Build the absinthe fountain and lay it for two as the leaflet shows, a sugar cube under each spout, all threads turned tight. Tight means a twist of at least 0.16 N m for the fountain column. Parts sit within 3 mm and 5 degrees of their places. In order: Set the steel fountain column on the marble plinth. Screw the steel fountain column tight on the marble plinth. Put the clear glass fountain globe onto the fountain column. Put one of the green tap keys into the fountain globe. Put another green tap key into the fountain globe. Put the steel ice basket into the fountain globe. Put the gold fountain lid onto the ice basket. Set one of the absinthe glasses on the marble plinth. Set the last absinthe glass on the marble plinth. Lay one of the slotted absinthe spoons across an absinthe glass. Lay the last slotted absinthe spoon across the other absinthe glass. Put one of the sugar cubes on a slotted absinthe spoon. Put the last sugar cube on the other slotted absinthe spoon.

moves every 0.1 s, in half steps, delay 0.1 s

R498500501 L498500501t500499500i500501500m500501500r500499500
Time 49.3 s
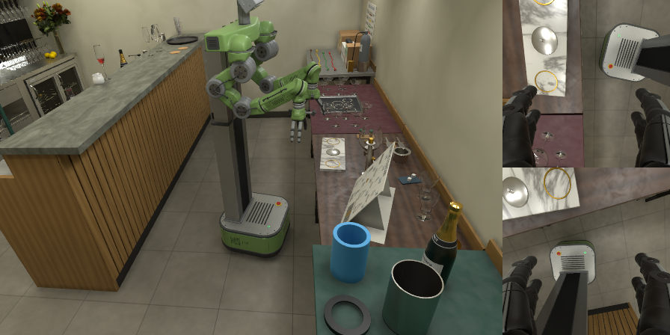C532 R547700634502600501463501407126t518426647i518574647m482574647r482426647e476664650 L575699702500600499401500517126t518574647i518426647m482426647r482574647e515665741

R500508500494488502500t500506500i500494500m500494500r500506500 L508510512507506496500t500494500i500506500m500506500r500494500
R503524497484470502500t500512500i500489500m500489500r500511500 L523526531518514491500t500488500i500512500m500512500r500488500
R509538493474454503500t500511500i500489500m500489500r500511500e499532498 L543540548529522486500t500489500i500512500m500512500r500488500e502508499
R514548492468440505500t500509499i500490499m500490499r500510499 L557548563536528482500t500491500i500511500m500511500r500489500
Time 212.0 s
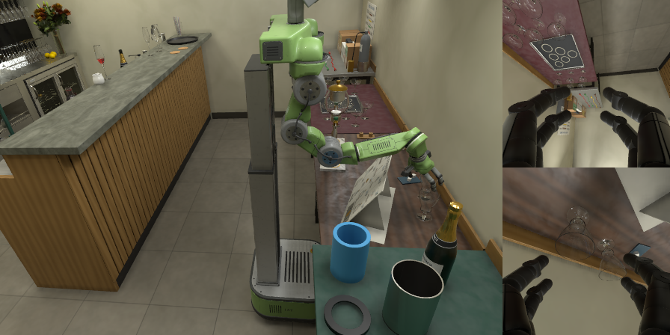C532 R664709523545587520459500591099t519442647i518558647m482558647r482442647e560664519 L571627774526571565407500537042t518529647i518471647m482472646r482528646e554633676

R496524478
hold
hold
hold
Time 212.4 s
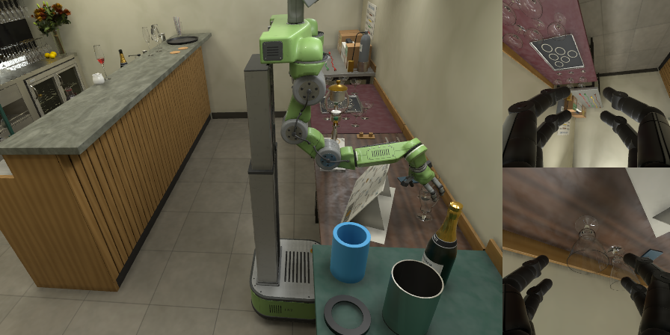C532 R663715518546587519462500593099t519442647i518558647m482558647r482442647e559666519 L571627774526571566407500537042t518529647i518471647m482472646r482528646e554633676

hold
hold
R498500500
hold
hold
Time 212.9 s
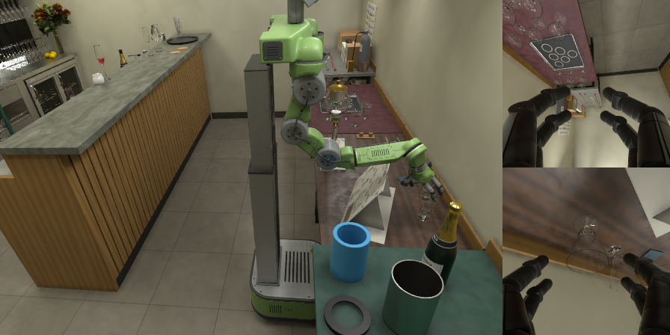C532 R663715518546587518462500593099t519442647i518558647m482558647r482442647e559666519 L571627774526571566407500537042t518529647i518471647m482472646r482528646e554633676

hold
R508518503
R517536509
R525550512
R527554512502500498500
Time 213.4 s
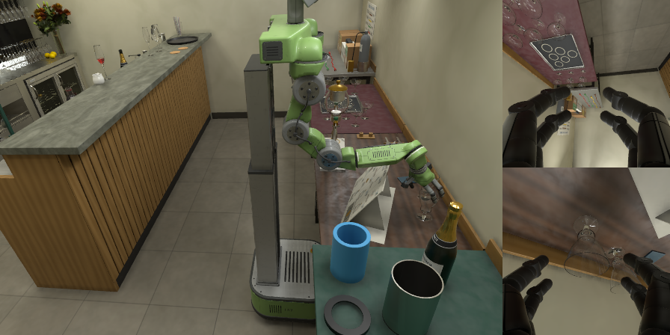C532 R665719519546587518462500593099t519442647i518558647m482558647r482442647e560666519 L571627774526571565407500537042t518529647i518471647m482472646r482528646e554633676

R525550510
R521540507
R512520503
hold
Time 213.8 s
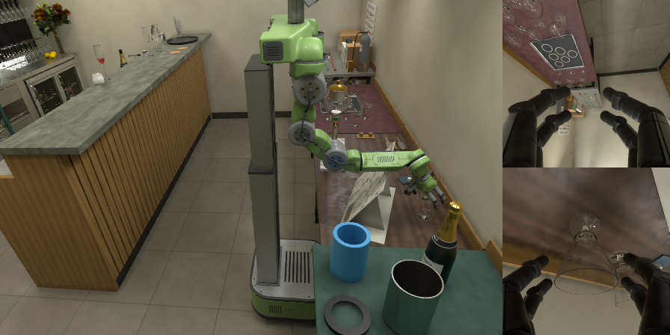C532 R671730521546587519462500593099t519442647i518558647m482558647r482442647e566668519 L571627774526571565407500537042t518529647i518471647m482472646r482528646e554633676

hold
hold
R498500498t500504500i500498500m500498500r500503500
Rt500506500i500496500m500496500r500505500
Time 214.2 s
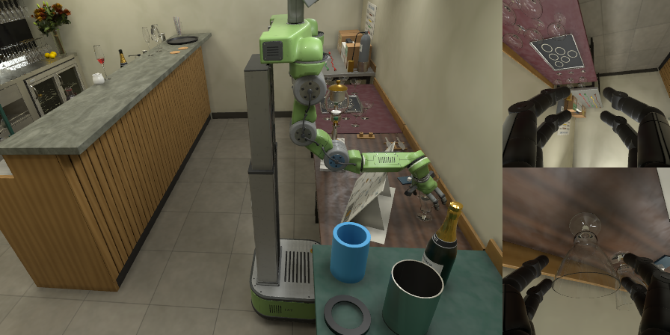C532 R671730522547586519462500593099t519442647i518558647m482558647r482442647e566668519 L571627774526571566407500537042t518529647i518471647m482472646r482528646e554633676

Ri500496500m500496500r500505500
Ri500495500m500495500r500505500
Ri500495500m500495500r500505500
Rt500501500i500495500m500495500r500505500
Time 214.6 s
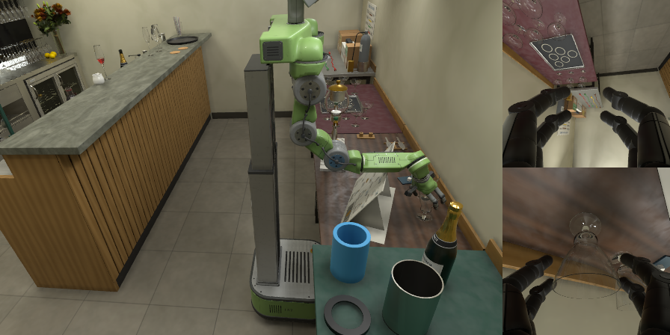C532 R671731522547586519462500593088t519448647i518553647m482553647r482448647e566668519 L571627774526571566407500537042t518529647i518471647m482472646r482528646e554633676

Rt500502500i500495500m500495500r500505500
Rt500503500i500495500m500495500r500505500
Rt500503500i500495500m500495500r500505500
Rt500504500i500495500m500495500r500505500
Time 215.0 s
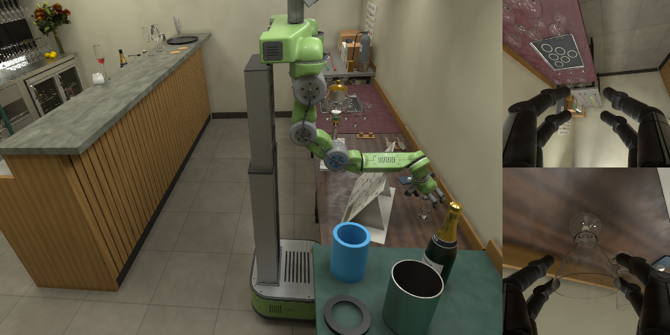C532 R671731522547586519462500593080t519450647i518547647m482547647r482454647e566668519 L571627774526571566407500537042t518529647i518471647m482472646r482528646e554633676

Rt500504500i500495500m500495500r500505500
Rt500504500i500495500m500495500r500505500
Rt500503500i500495500m500495500r500505500
Rt500504500i500495500m500495500r500501500
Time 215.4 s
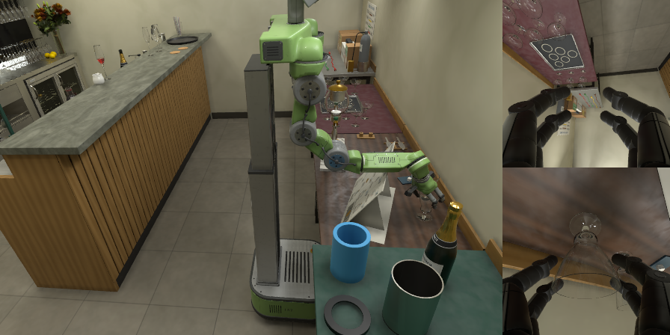C532 R671731522547586519462500593070t519455646i518541647m482542647r482458647e566668519 L571627774526571566407500537042t518529647i518471647m482472646r482528646e554633676

Rt500505500i500495500m500500499r500499500
Rt500505500i500495500m500501500r500499500
Rt500505500i500495500
Rt500505500i500500499
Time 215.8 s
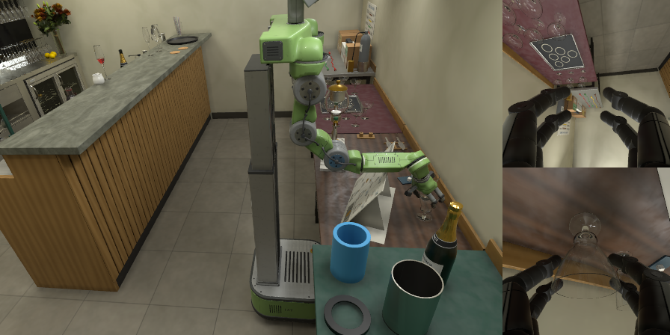C532 R671731522546586519462500593060t519461647i518537647m482542646r482458647e566668519 L571627774526571566407500537042t518529647i518471647m482472646r482528646e554633676

Rt500505500i500501500
Rt500502500i500495500m500495500r500505500
Rt500506499i500486498m500488499r500512499
Rt500510498i500479496m500482497r500518498
Rt500511497m500483497
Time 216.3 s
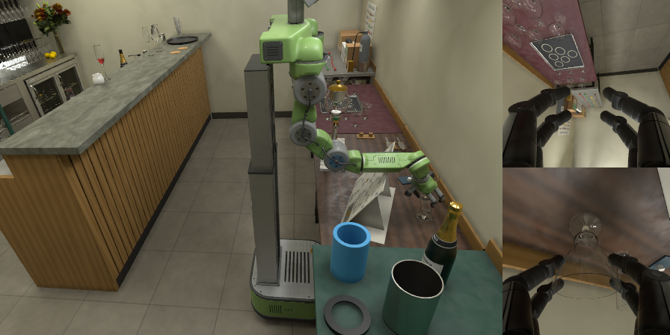C532 R671731522547586519462500593056t519463647i518536647m482540647r482459647e566668519 L571627774526571566407500537042t518529647i518471647m482472646r482528646e554633676

Rt500511498
Rm500485498
R498494498
R498490498
R498482498
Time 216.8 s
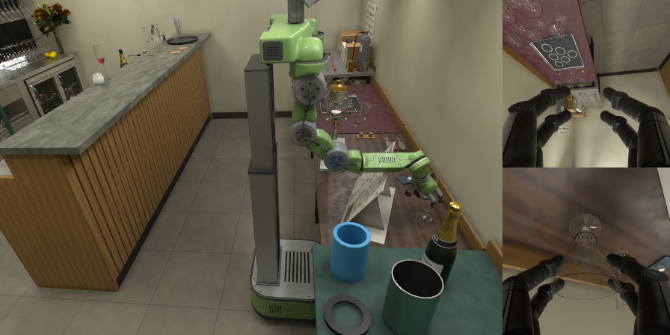C532 R671731522546587519462500593054t519464646i518534646m482539646r482460647e566668519 L571627774526571566407500537042t518529647i518471647m482472646r482528646e554633676

R498476500
R498470500
R498468498500500500500
R498472498
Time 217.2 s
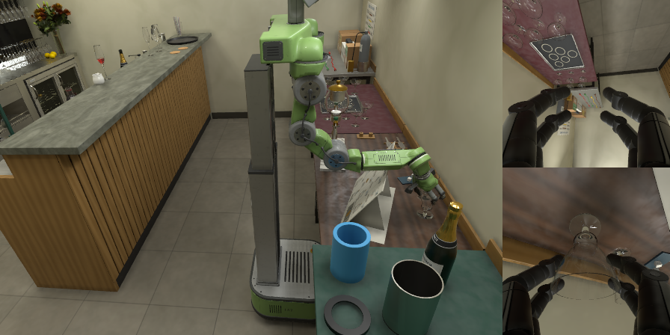C532 R671726522547586519462500593054t519464646i518534646m482539646r482460647e566667519 L571627774526571566407500537042t518529647i518471647m482472646r482528646e554633676

R498478498
R496488498
R498494498
hold
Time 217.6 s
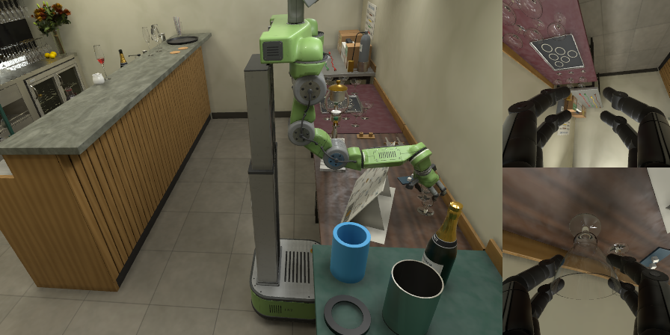C532 R671722522546587519462500593054t519464646i518534646m482539646r482460647e566666519 L571627774526571566407500537042t518529647i518471647m482472646r482528646e554633676

hold
R498470504500490500500
R497440510500480500500
R497418514500472500500
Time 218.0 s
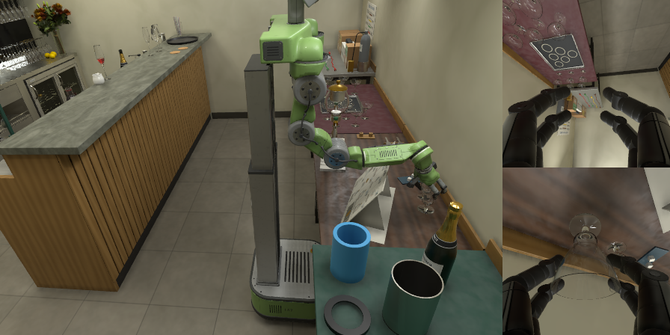C532 R671718523545587521458500591054t519464646i518534646m482539646r482460647e566666519 L571627774526571566407500537042t518529647i518471647m482472646r482528646e554633676

R497408518500468500500
R497398520500464500500
R496398524500462500500
R496396528500462500500e540464495 Le500498500
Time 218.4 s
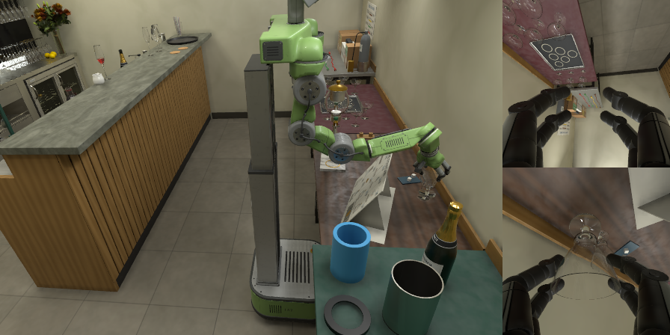C532 R671699527539587531438500578054t519464646i518534646m482539646r482460647e570660518 L571627774526571566407500537042t518529647i518471647m482472646r482528646e554633676

R494396532502462500500
R493398537502464502500
R489400543500464502500
R487404547500464500500
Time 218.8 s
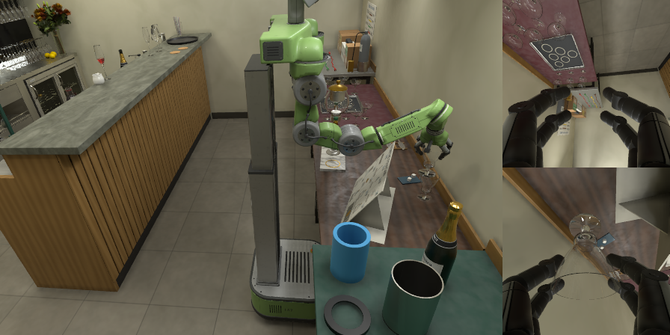C532 R669678535529587540419500559054t519464646i518534646m482539646r482460647e578651517 L571627774526571566407500537042t518529647i518471647m482472646r482528646e554633676

R486408553500464500500
R482414561500466500500
R479420568500468500500
R473432576502470502500
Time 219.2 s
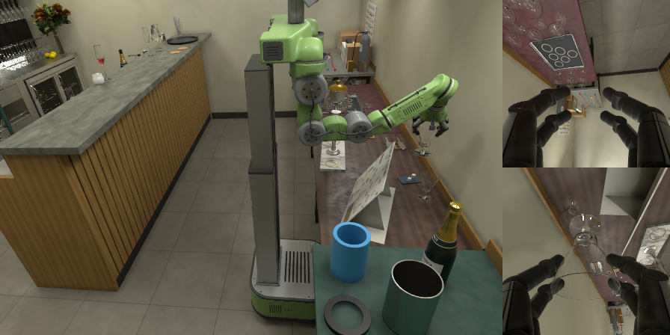C532 R666659548518587546407501537054t519464646i518534646m482539646r482460647e584640520 L571627774526571566407500537042t518529647i518471647m482472646r482528646e554633676

R470444582502474502500
R466460589500480500500
R462476593500486500500
R458494593500488500500
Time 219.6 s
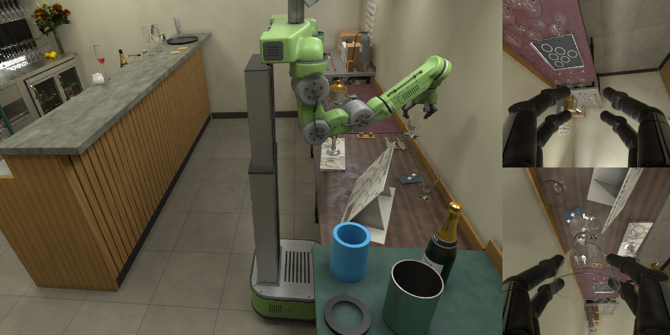C532 R660649567510587548402500520054t519464646i518534646m482539646r482460647e586631527 L571627774526571566407500537042t518529647i518471647m482472646r482528646e554633675

R454508591502490500500
R448524584502494500500
R443536578502494500500
R443544572
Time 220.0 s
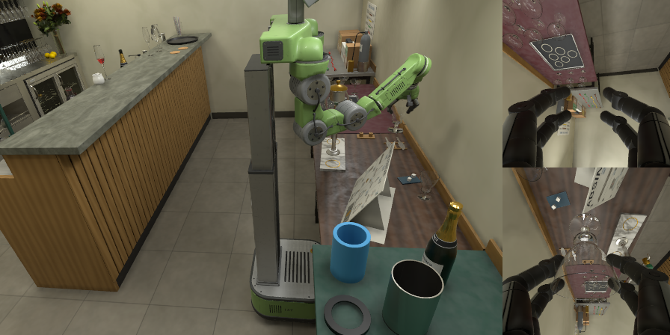C532 R650653586507587549401500514054t519464646i518534646m482539646r482460647e582634534 L571627775526571566407500537042t518529647i518471647m482472646r482528646e554633675

R443552566500496500500
R440558562
R440562558
R442564554
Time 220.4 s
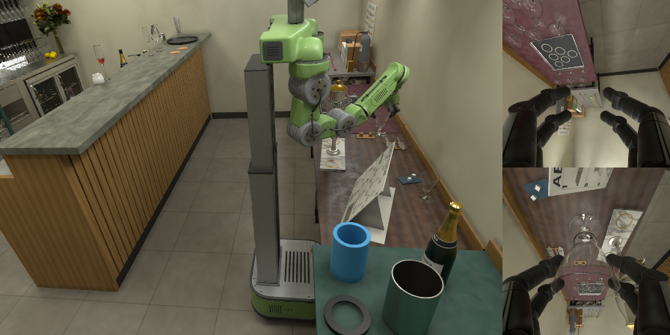C532 R638665601506587548401500512054t519464646i518534646m482539646r482460647e573643538 L571627774526571566407500537042t518529647i518471647m482472646r482528646e554633675

R441568550
R439570548
R439572544
R441572542
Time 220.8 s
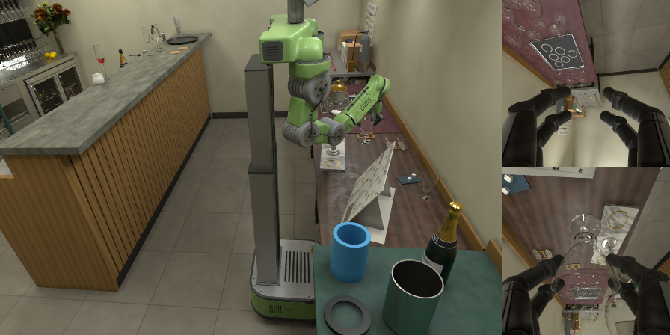C532 R625680612506587548401500512054t519464646i518534646m482539646r482460647e564652539 L571627774526571566407500537042t518529647i518471647m482472646r482528646e554633675

R443574542
R443574540
R443576538
R442576536502502500500
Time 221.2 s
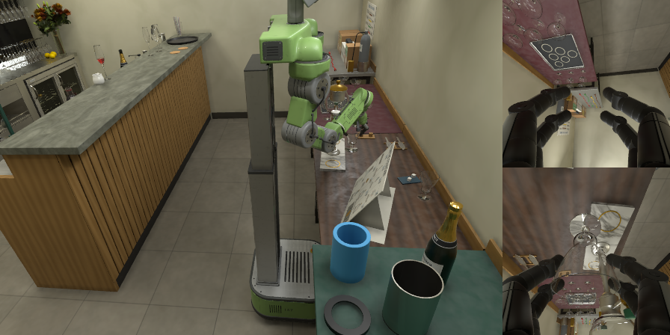C532 R613696622506587548401500512054t519464646i518534646m482539646r482460647e557660538 L571627774526571565407500537042t518529647i518471647m482472646r482528646e554633675

R442578534i501482496m501485498r501517497
R448572530500502500500
R454562525500502500500
R463550521
